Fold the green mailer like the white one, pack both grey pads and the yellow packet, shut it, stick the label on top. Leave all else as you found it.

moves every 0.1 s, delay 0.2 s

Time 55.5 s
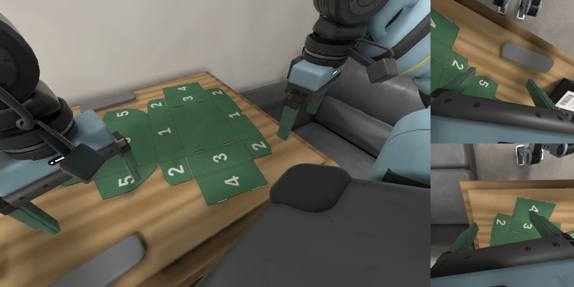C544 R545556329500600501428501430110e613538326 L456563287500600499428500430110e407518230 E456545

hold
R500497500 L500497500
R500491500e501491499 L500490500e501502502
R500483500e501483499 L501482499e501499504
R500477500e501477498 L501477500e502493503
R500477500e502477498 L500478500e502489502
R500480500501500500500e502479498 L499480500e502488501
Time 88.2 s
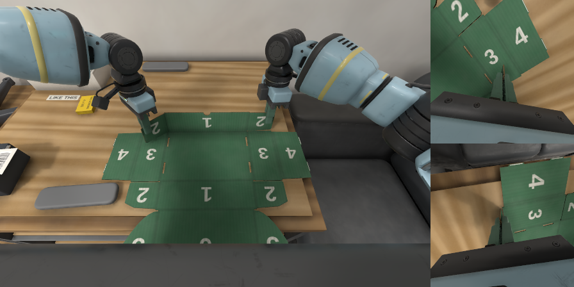C555 R544606352501599483508483402003e589554300 L452605338501599483432513572002e404517296 E500555

L528501497500453508500e525492507
L528502502500452508500e520506509
R500502498499502500500 L527503506500453508500e513520510
R500501492499509499500 L525504511500453508500e518517510
R500500484499518497500 L523504515500453508500e525508508
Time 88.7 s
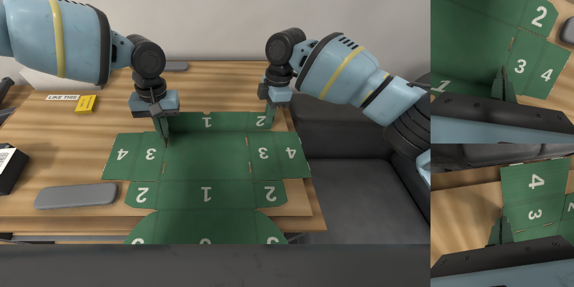C555 R544605352501599483508483402003e589553300 L465603333500599483400499491002e414513298 E500555

R497499477499530495500 L519505519500454508500
R494498474499541493500 L516505520500456507500e522513507
R489497474499545492500 L510504516501467505500
R485497476498546492500 L505503510500480503500
R481498479498547492500 L502502505500490501500
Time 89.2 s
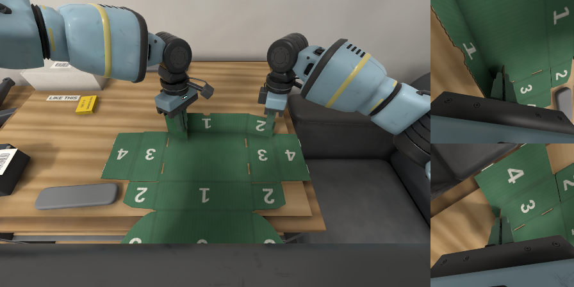C555 R542605344500599484463485408003e595556297 L478605341500598483452485414002e426520303 E500555

R477498482499548491500e491503503 L501501501500498500500
R474499487499549491500e488493507 L497500494500512498500
R472500492498548491500e483492508 L493499487500527495500
R471501498499549491500e477498508 L487498482500540493500
R471501503499548491500e473501508 L482498480499547492500
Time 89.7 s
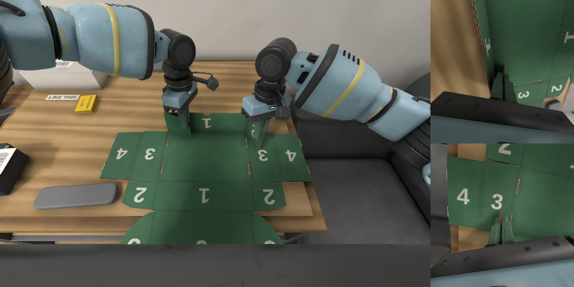C555 R532603334500599484404495473003e593557297 L479605343500599483463484408002e427521303 E500555

R473502509499548491500e472501507 L477498483499550492500
R474503513499548491500e469501507 L474499487499551491500
R477504518500549491500e469500506 L472500492499550492500
R481505521500547491500e470498505 L473501497499546492500
R487505518500537493500 L481502500499531495500
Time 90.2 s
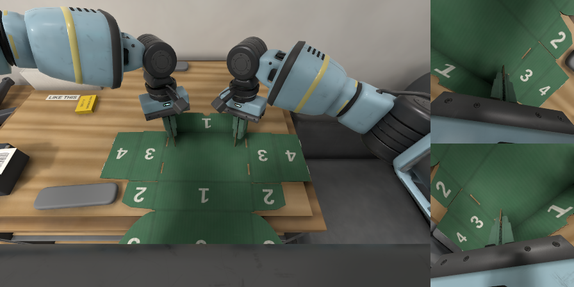C555 R517603337500598482421510560003e580557301 L469603334500599483406495468002e412520300 E500555

R493504512500522495500 L492502500499513498500
R496503506500510497500
R498502502 L500502500
hold
hold
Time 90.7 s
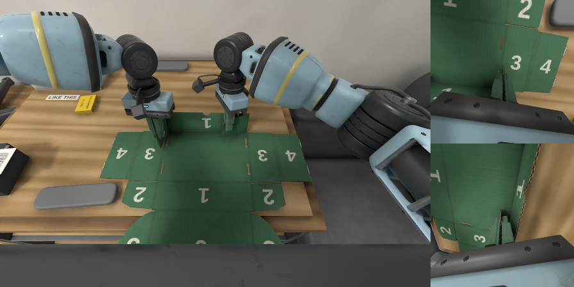C555 R512604344499599483468516593003e570556303 L461603333500599483401503512002e404522297 E500555

R503500492500484502500
R507499484500468505500
R513498481500457507500
R518498481499452508510e527499496 L500502500499501500530
R523498484499449509508e529497495 L500500501
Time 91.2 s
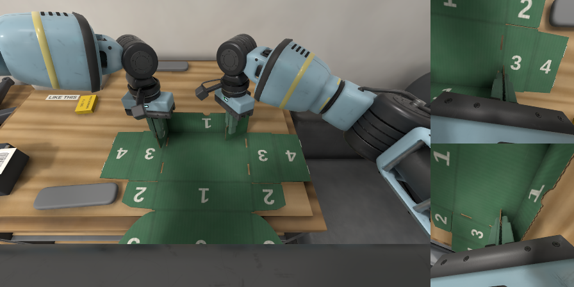C555 R514604340499599484441513580003e574557302 L461603333500599483401503512002e404522297 E500555

R526498488499450509522 L500496501499501500533
R525496493499455508500 L500484503500500500500
R521494498500463507520 L498474501
R514484503500475504500 L492469490501499500500
R508476502500486502500e506481502 L484471475502499501460e475477481
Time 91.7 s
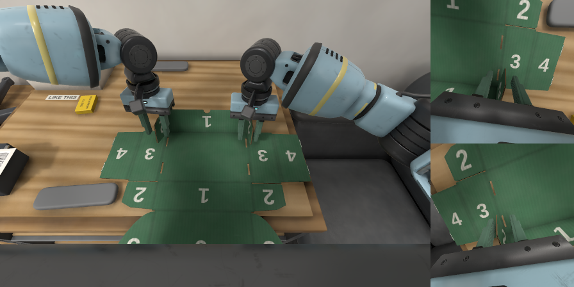C555 R526602333500598483400500504039e588556299 L461599333500599483401503512040e404521297 E500555

R505470489501495501500e514473500 L475481462504498501500e465480473
R507471473502501500460e523474495 L470493454505497502500e458488467
R509482458503504499500e528486490 L469501450505496502500e458496465
R509493450505505499500 L469504451506496502500e460500463
R510500446505506500500 L471516455506496502500e462514466
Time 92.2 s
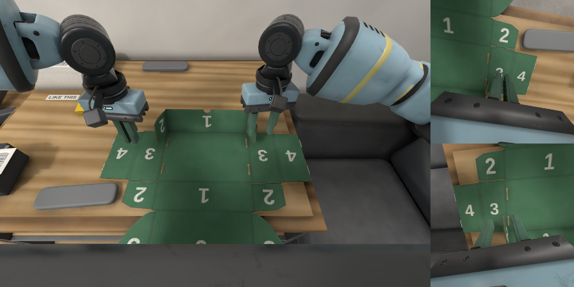C555 R531590328499599485401497487038e597546298 L451589318499599489400500509006e390512285 E500555

R510505447505506500500 L475528462505496502500e468525473
R509518452505506499500 L484540477503497501500
R507530461505506499500 L493546491502498501500
R505540477504505500500e506512492 L499540499e501523508
R502543491e505522491 L500529500e501521506
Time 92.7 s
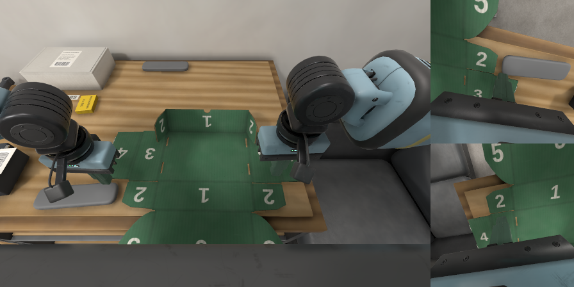C555 R536593299500600496400500497000e611547290 L438602297497600499400497502000e372520270 E500555

R500535498501501500500 L500518500501500500500e499514502
R500526499 L500512500
R500518500 L500513500
R500514501 L499515500
R499509502
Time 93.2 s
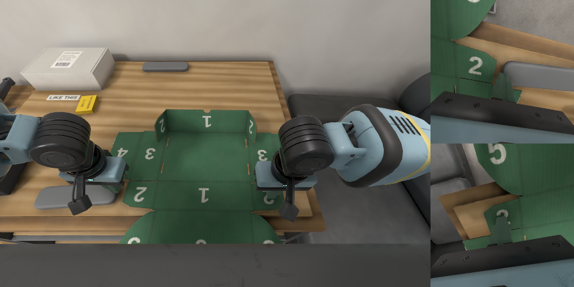C554 R537611295500600500400500501000e613558286 L438612297496600501400496501000e372529273 E500555

R499506502
R499505502
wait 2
L499506500
L499498500499499499500
L504497500
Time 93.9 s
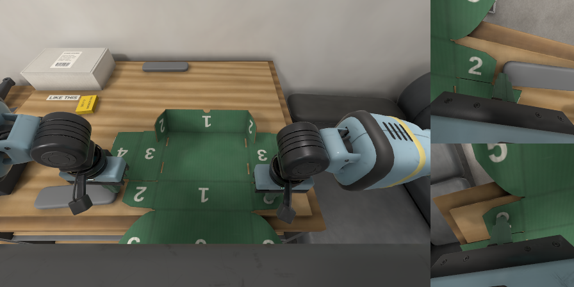C554 R537615295500600500400500501000e613560286 L437612297495600501400495501000e372529274 E500555

R499505502500500501500 L510500501500499499500
L509507501
L502512501
L493510501
L488505501
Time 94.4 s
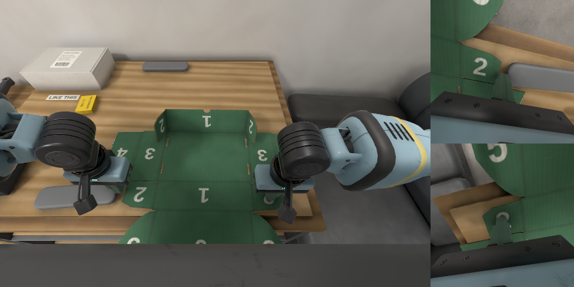C555 R537615295500600500400500501000e613559285 L440613296496600500400496500000e374529275 E500555

L490505500
L496508500
hold
hold
R499507502 L503503501e504497505
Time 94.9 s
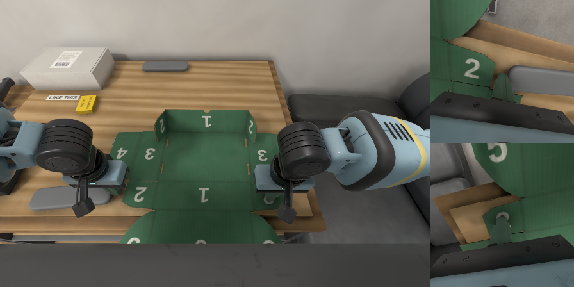C554 R537615295500600500400500501000e613559286 L437616296497600500400497500000e372531273 E500555

R499508502 L507502500500501500500
L510502500
L509502501
L507502501
hold
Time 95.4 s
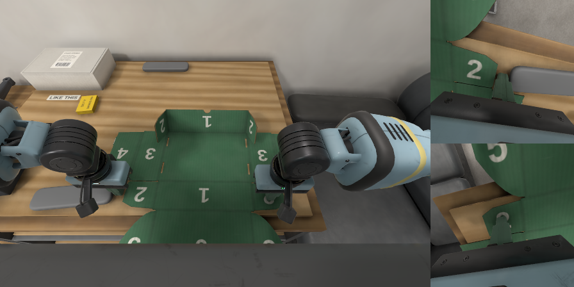C554 R537615295500600500400500501000e614560286 L439616296496600500400496501000e374531275 E500555

hold
hold
L504499501
L506495501
L507489501
L508485501
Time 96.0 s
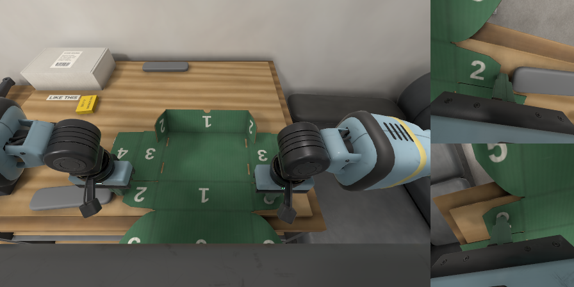C554 R537615295500600500400500501000e614560285 L440616296496600500400496501000e375531276 E500555

L510483501
L511482501
L514482501
L517483501
Re500505499 L519484501e511488510
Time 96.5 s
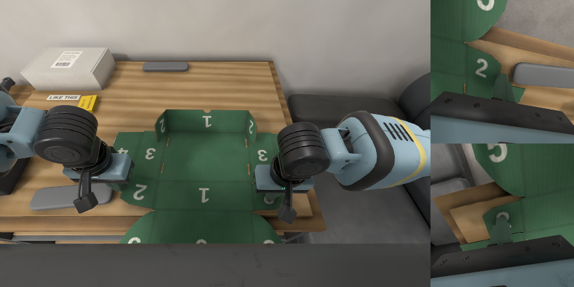C554 R537615295500600500400500501000e614560286 L442608296495600500400495501000e375527276 E500555

L522487501
L524490501
L525493501
L525498501500500495500
L525502501500500491500
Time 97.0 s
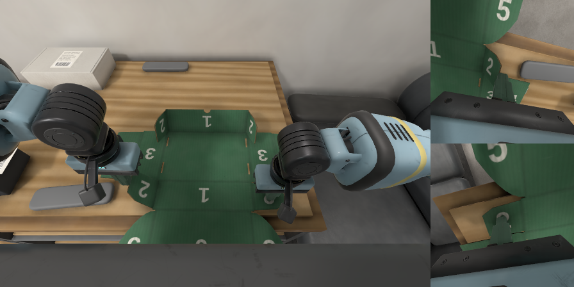C554 R537615295500600500400500501000e614560286 L450599296495600500400495501000e381521281 E500555

L522505502500501492500
L521504501500501494500
L521506501500500494500e509502508
L522509501500500493500
L522512502500500493500
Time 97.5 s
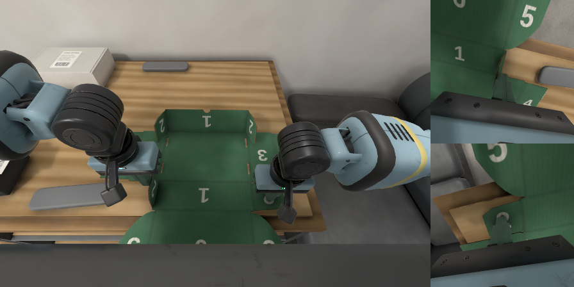C554 R537615295500600500400500501000e614560285 L463599296507600500400507501000e385522286 E500555

L520516502500500492500
L517519501500500490500
R502507502500500500500 L513521501500500487500
R514498502500500499500 L509518501500500486500
R529490502500500497500 L507515501500500487500
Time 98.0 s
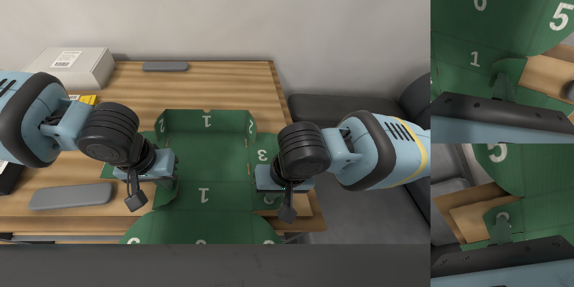C555 R537614295500600500400500501000e613560285 L474607296523597500403523501000e389528289 E500555

R533490501 L505514501500500492500
R528497500500499498500 L502515500
R516505500 L500511500
R505509501
R500509501
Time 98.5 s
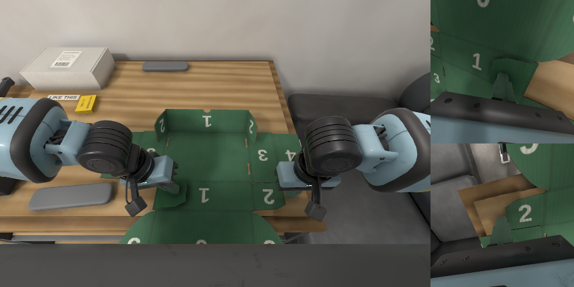C554 R550612295503600500400503500000e623556278 L476613296538592500408538501000e383537285 E500555

R499507501
R500504501
hold
hold
R498501504500501500500e498497503
R495501506
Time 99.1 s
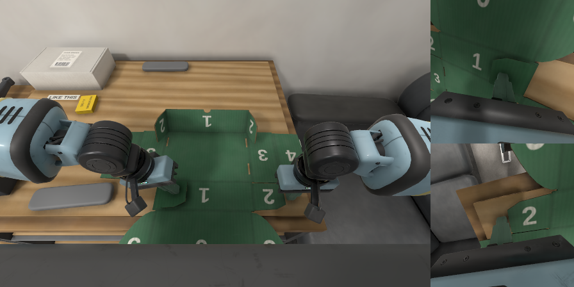C555 R551615295503600500400503500000e624557277 L476613296538592500408538501000e383538285 E500555

R493501505
R494501503
R495501502
hold
hold
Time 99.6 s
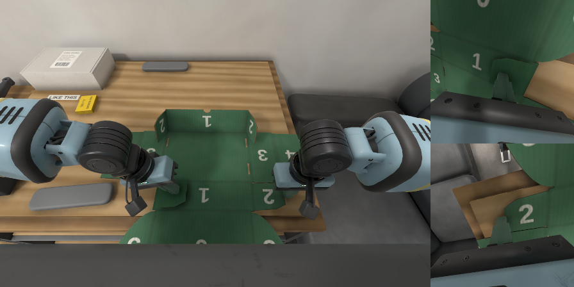C554 R549615297504600500400504501000e621557279 L476613296538592500408538501000e383538285 E500555

R496498502
R495494502
R494489502
R493486502
R491483502
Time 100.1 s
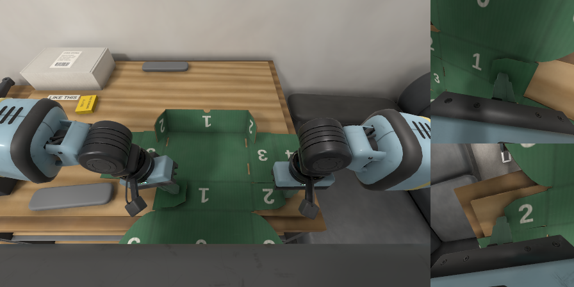C555 R549614296505600500400505501000e621556280 L476613296538593500407538501000e383538285 E500555

R489482502
R487482502
R484483502
R481485502
R479487502
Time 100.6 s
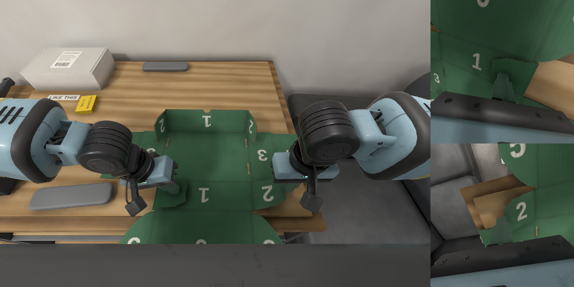C554 R546604297505600499400505501000e619553283 L476613296538593500407538501000e383538285 E500555

R477490502
R476493502e483496514
R477495502500500505500
R478497501500500508500
R479501501500500508500
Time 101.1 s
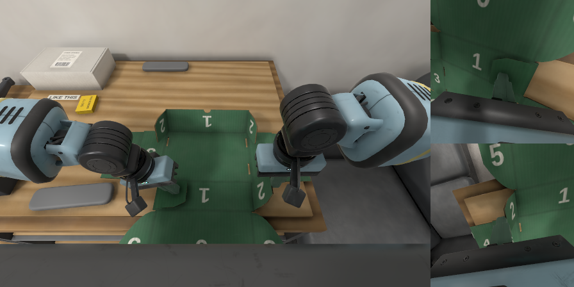C555 R535597297503600500400503501000e611551290 L476613296538592500408538501000e383538285 E500555

R480504501500500506500
R479507501500500506500
R477509501500500507500
R478512501500500507500
R479515501500500508500
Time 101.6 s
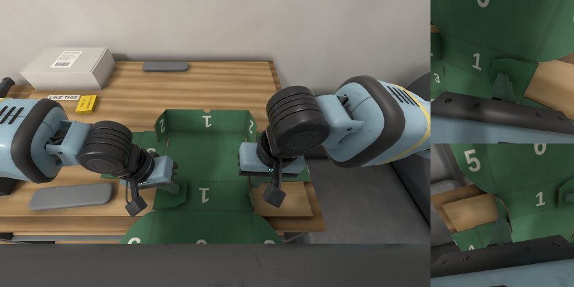C555 R523599297490599500401490501000e606554292 L476613296538592500408538501000e383538285 E500555

R482518500500500510500
R485520500500500512500
R490517501500500514500
R494513501500500513500e517512485
R497510501500500508500 Le503501503
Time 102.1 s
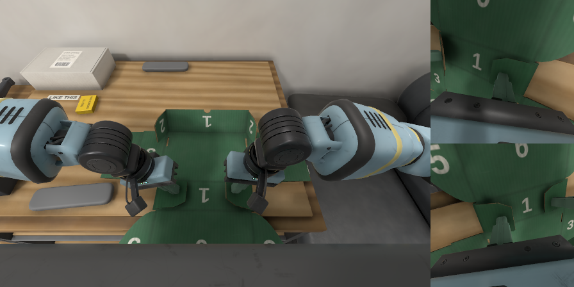C555 R513608297472596500404472501000e604563290 L476613296538592500408538501000e383538285 E500555

R499508501
R500505501
hold
hold
hold
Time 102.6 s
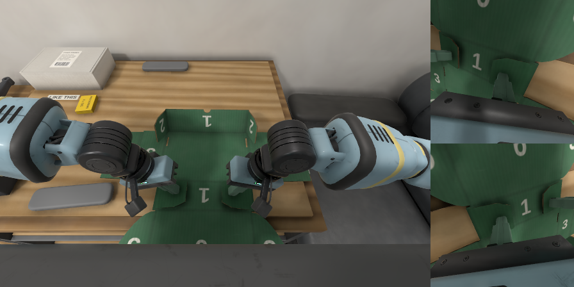C555 R512611297462593500407462501000e609566286 L476613296538592500408538501000e383537285 E500555

hold
R500501501
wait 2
R508486501 L497491503499500508500
R515470502 L493473505499500515500
R519464502 L487462504500500517500
R518465503 L480462498501500517540e510464503
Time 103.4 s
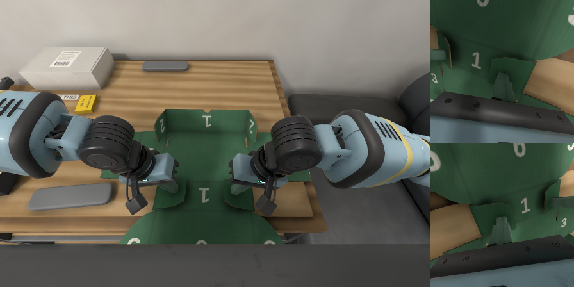C555 R515607297462593500407462501000e610565285 L475610297531595499405531501000e385535286 E500555

R513466511e508488498 L474467492500500518500e507465498
R506470521501497500540e500480506 L474473489500500516500e504472497
R495482532505484497540 L483485492500501510500
R486492540509470495540 L493495497
R482499543511464494540 L498501500499500501500
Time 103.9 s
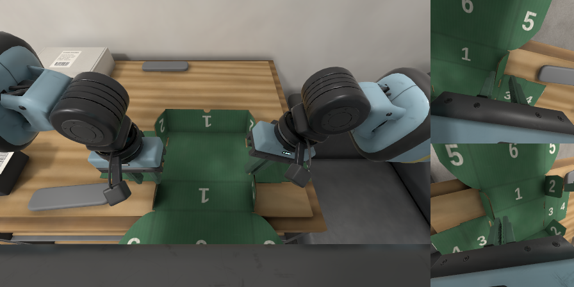C555 R521591302462593500407462499006e615555285 L465594295504600500400504501030e389518287 E500555

R483499544512463494540
R483498545513462494540
R483499544513462494540
R482502544513463494532e463487515
R483507543513463493500 L500500500
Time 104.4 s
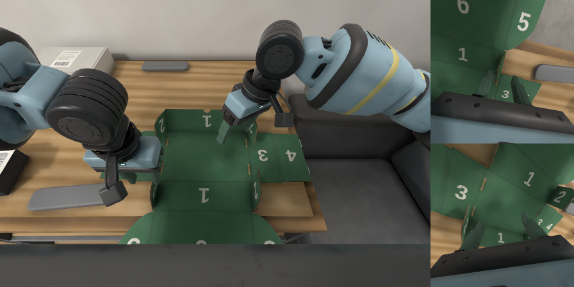C555 R512587327475597498430480432085e597549297 L463592294500600500400500501040e389516287 E500555

R486519537513462493500
R490532527512464494500
R495540515509473496500
R499541505506483498500
R501534501504492499500e501513498
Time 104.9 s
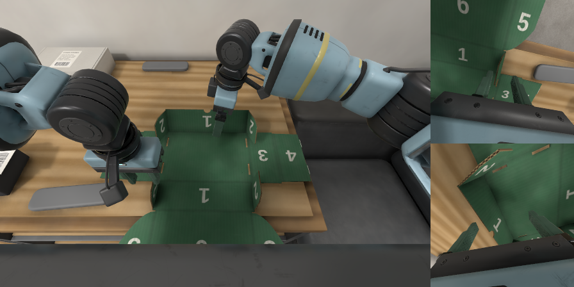C555 R505595345485599505483503401110e579547303 L463592294500600500400500501040e390516287 E500555

R500524500
R500517499
R500513499
R500509500
R500507500
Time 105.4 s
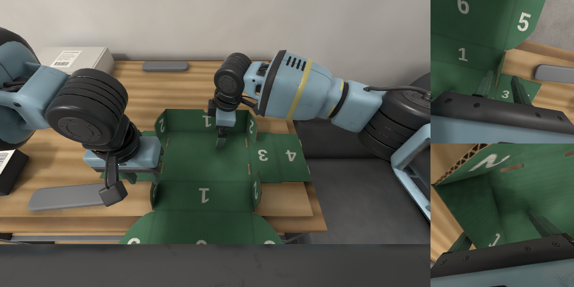C555 R505611347487599509499509400110e578554302 L463592294500600500400500501040e389516286 E500555

hold
R500506500500500500500
hold
hold
R499508494501500500479 L500515499
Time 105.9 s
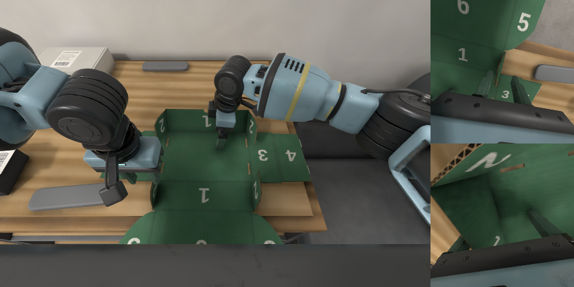C555 R505613347486599507499507400110e578555302 L463592294500600500400500501040e389516287 E500555

R499511488501500500460 L500529499500499500484
R499512486502500500463 L500532499
R499512488502500500500 L499527501
R499511494 L499517502
Le501498501
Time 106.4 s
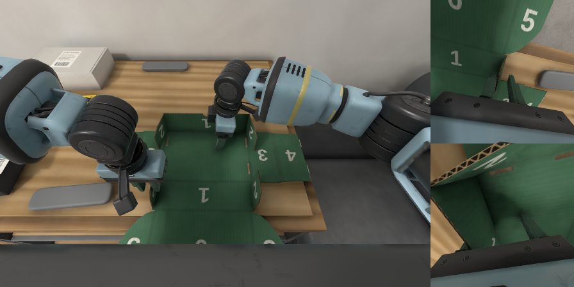C554 R504613342486599507500507400069e579556302 L463603293500600500400500501024e390522289 E500555

L500500501
L500499500500500500476
R499511499
hold
L500500501
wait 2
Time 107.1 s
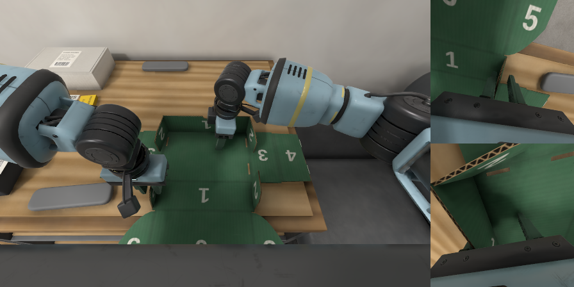C555 R504613341487599507500507400066e580556302 L463606293500600500400500500024e391523290 E500555

hold
hold
hold
hold
L501498504498500499500
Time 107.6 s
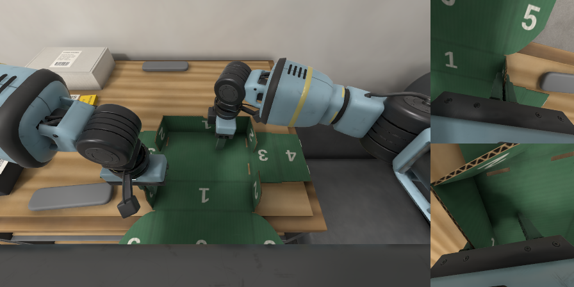C555 R505613341487599507500507400066e580556302 L463606293499600500400499501002e391523290 E500555

L501495507495500499500
L502492512493499499500
L502490517492499499500
L502489521491499499500
L503490524490499499500
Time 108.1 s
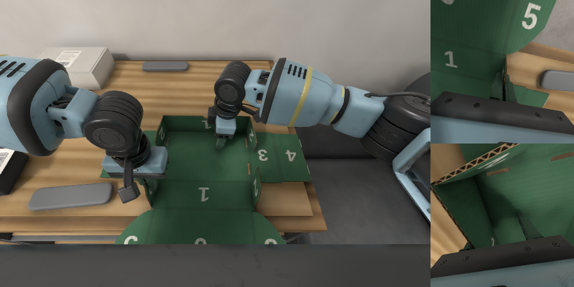C555 R505613342487599507500507400066e580556302 L463604296499599489400499502003e392523290 E500555

L504493525490498498500
L504496526489498498500
L504499525489498498500
L504502525489498498500
L504506524490498499500
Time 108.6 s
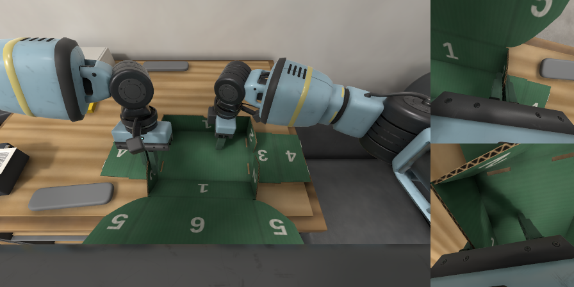C555 R505613342487599507500507400066e580556302 L463602305498595469400499503003e396526294 E500555

L504508522491498499500e519510510
L504509518492497499500
L503509515494497499500
L503509512495498499500
L503508510496498499500
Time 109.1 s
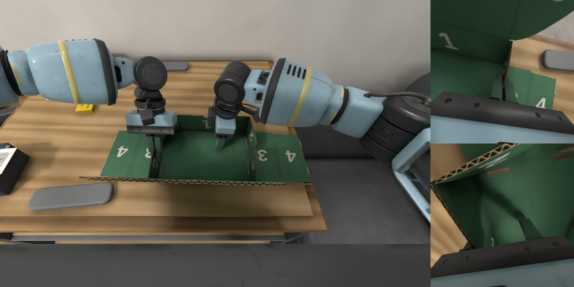C555 R505613342487599507500507400066e580556302 L463606315498585447400499502003e406533299 E500555

L503507508497498499500
L503507507498498499500
hold
hold
hold
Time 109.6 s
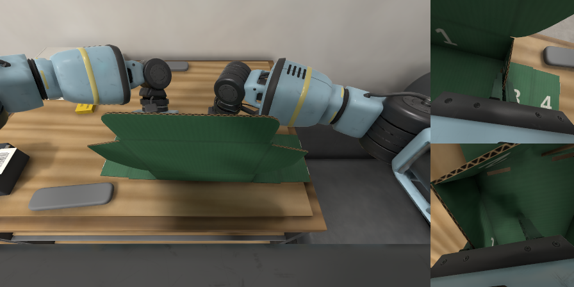C555 R504613342487599507500507400066e580556302 L463609318498580440400500502003e411538301 E500555

L503506506507498499500
R500510497 L503510508511498499500
R500507498 L503511508513498499500
R500501498501500500510 L503511507512498499500
R500488498 L503509505508498499500
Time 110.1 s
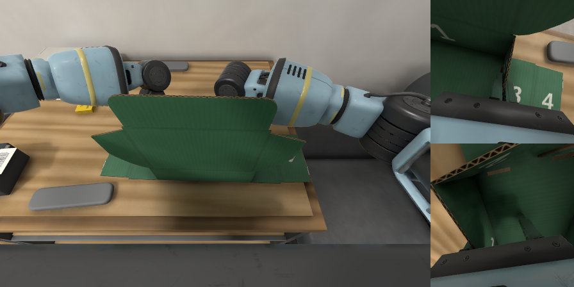C555 R505613342487599507500507400066e580556302 L463610319498584445400500503003e410538301 E500555

R500472498
R502456502501503500500e505476503
R506450501500507500500e506472503
R522459496499518499500e518477499
R540474492497529499493
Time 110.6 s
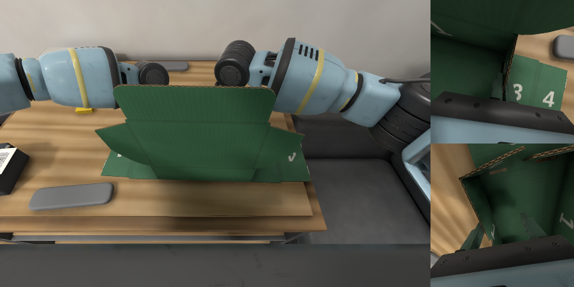C555 R505599341487599509497508400076e581550303 L463612320499589455400500502003e407536300 E500555

R552487490496534499500
R556495489496534498493
R557501487496534498500
R557501487496535498493e543498477
R556501487496534498500e541496475
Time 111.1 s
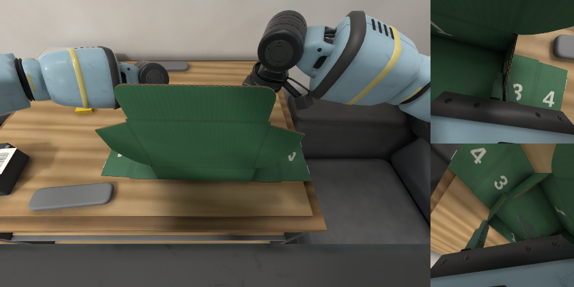C555 R529588335494599509445504417062e598544298 L463612320500589455400500502002e407536300 E500555

R556501488496534498493e537497474
R557502488496534498500e536499471
R554505487496534498493e533500470
R548518488496533498500e527505472
R539532491497531498493e520511476
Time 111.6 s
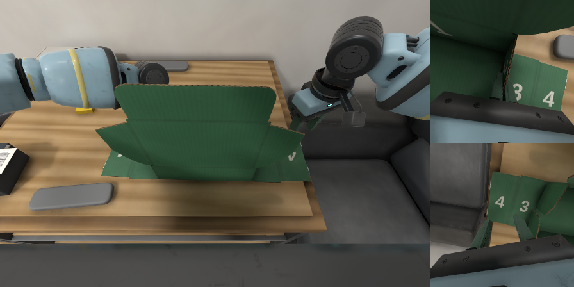C555 R557589329500600505408502461048e620543284 L463612320500589455400500501002e407536300 E500555

R522541496498519499500e510514486
R508544498499506500493e503516493
R501536500e499513498
R500525501500500500493
R499518501
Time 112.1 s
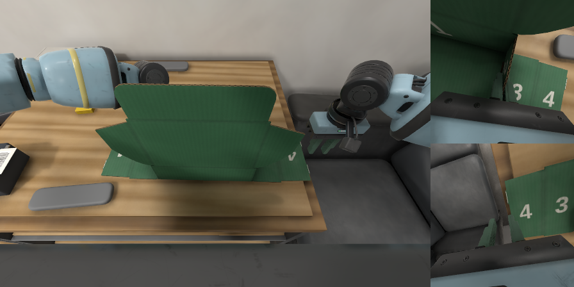C555 R574607324503600500400503503027e629549273 L463612320500589455400500502002e407536300 E500555

R499515501500500500493
R500511501
R500507501500499500495
R500504500
R500502500500500500497
